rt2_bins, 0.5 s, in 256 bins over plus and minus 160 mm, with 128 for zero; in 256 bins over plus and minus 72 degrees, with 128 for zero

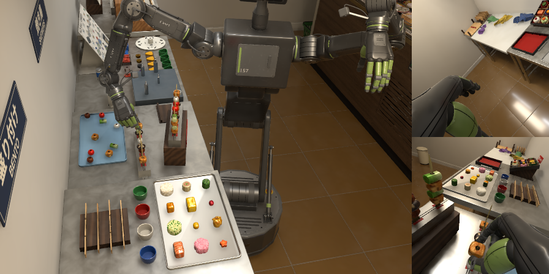R 260 -475 149, -11 40 -91, 96 26 0, 14, tips 16 26 125, 16 64 125, 7 44 68, -10 41 60, -22 40 55. L 483 289 553, 0 0 -100, -100 0 0, 96, tips 15 12 123, 21 -106 124, 4 -106 125, -13 -107 122, -28 -104 102. Base. Camera 1566 -160 1161, -78 -2 -63, -5 100 3

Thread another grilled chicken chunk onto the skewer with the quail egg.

0 128 127 86 128 128 128 255 127 128 128 128 128 128 128 128 128 128 128 128 128 128 128 128 127 128 128 128 128 0 128 128 128 128 128 128 128 128 128 128 128 128 128 128 128 128 128 128
